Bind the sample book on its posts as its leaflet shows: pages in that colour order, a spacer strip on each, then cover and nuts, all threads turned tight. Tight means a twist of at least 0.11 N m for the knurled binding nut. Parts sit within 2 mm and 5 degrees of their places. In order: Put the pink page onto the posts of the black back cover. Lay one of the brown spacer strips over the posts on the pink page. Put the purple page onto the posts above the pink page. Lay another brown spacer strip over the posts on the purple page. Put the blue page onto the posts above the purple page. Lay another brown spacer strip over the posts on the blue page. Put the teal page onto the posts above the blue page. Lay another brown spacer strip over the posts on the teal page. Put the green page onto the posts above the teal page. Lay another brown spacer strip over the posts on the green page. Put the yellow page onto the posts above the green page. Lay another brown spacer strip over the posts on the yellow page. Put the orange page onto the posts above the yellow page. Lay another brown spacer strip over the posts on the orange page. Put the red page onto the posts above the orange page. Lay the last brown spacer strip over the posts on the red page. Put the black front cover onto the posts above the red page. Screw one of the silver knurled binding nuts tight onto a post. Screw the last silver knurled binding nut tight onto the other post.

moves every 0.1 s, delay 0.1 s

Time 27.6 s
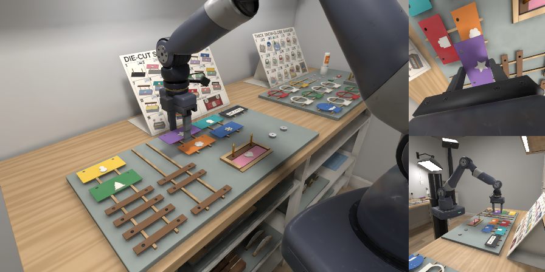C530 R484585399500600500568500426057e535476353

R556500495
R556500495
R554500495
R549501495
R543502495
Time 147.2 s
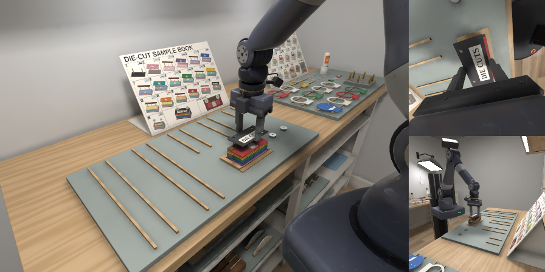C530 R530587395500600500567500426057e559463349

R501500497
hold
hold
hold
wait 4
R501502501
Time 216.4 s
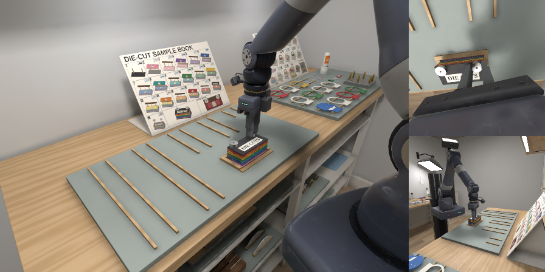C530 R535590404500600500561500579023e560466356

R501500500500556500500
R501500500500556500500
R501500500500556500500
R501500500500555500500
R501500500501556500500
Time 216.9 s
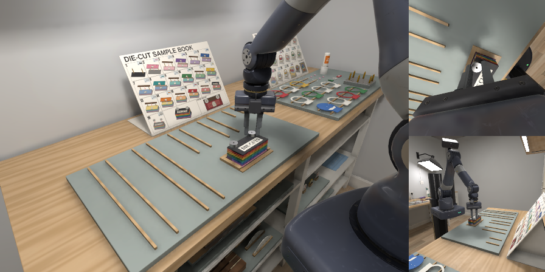C530 R535590404500600499597500476023e560466356

R501500500501556500500
R501500500500555500500
R501500500500556500500
R501500500500556500500
R501500500500556500500
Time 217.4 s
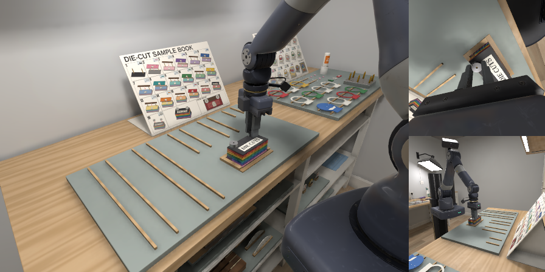C530 R535590404500600500526500404023e559466356

R501500500501556500500
R501500500501556500500
R501500500500556501500
R501500500500544500500
R501500500501520500500
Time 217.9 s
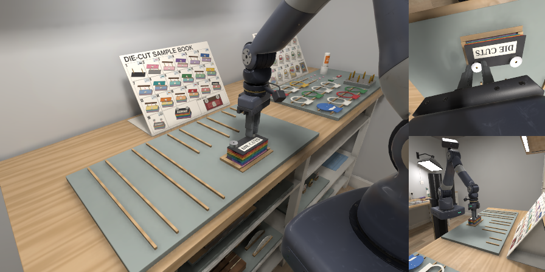C530 R535590404500600500436500423023e560466356

R501500500501505500500
hold
R501500500500500500500
R501500500500500500510
hold
hold
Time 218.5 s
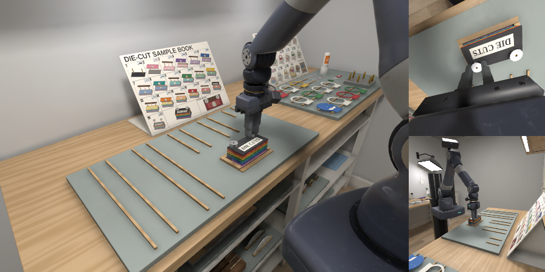C530 R535590404500600500424500435025e559466356

hold
R501499499500487500500
R501499499500464500500
R501500500500449500500
R501500500500444500500
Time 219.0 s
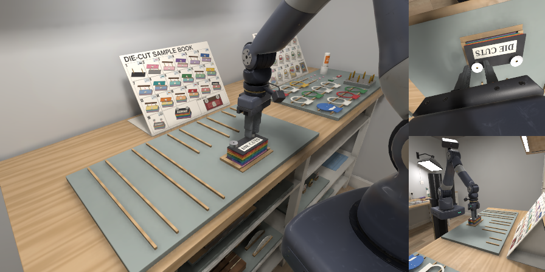C530 R535590404500600500442500419033e560466356

R500499500500443500500
R500499499500443500500
R501499499500443500500
R501500500500444500500
R501500500500444500500
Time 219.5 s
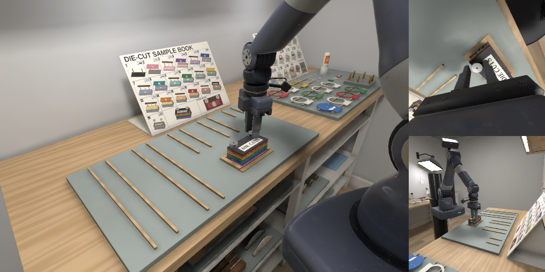C530 R535590404500600500543500410033e560466356

R500499500500443500500
R501499499500444500500
R501500499500444500500
R501500500500443500500
R500499500500444500500
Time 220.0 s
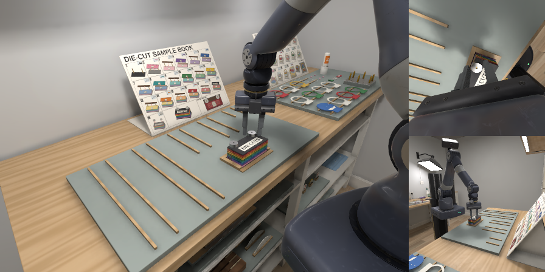C530 R535590404500600500600500495033e560466356

R501499499500443500500
R501499499500443500500
R501500500501444500500
R500500500501443500500
R500499499500443499500
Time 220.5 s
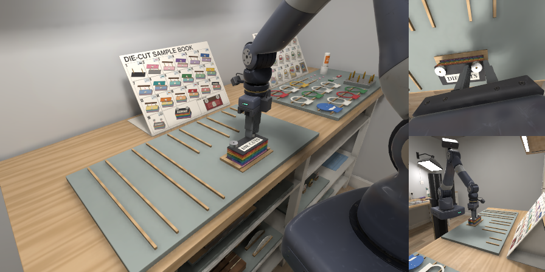C530 R535590404500600500553500585033e560466356

R501499500500443499500
R501499500500444500500
R501500500500444500500
R501500499500457500482
R500499499500479500500
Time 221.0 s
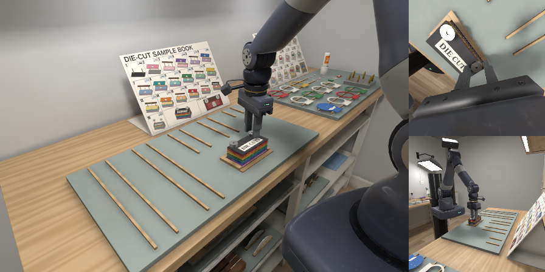C530 R535590404500600500451500587033e560466356

hold
hold
hold
hold
R501500500500512500490
R501500500500533500500
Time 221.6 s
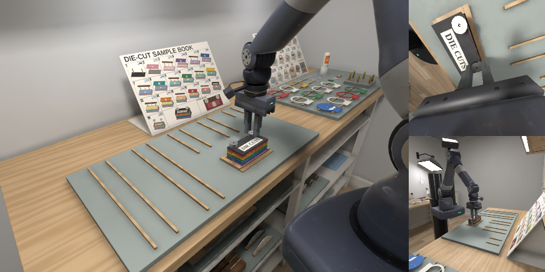C530 R535590404500600500435500576023e559466356

R501501500500547500500
R501501500500551500500
R501501500500552500500
R501501500501552500500
R501501500501552500500
